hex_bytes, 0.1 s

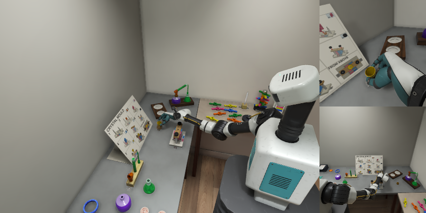R -23 922 1126, -73 64 -25, -32 0 95, 20, tips 15 22 124, 16 71 125, 6 44 71, -10 40 64, -21 39 58. Base. Camera 974, -2 56 83, 100 3 0

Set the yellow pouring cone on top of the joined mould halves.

8437FF7C4800800800F15800800800800800800800800800800800800800800800800800800
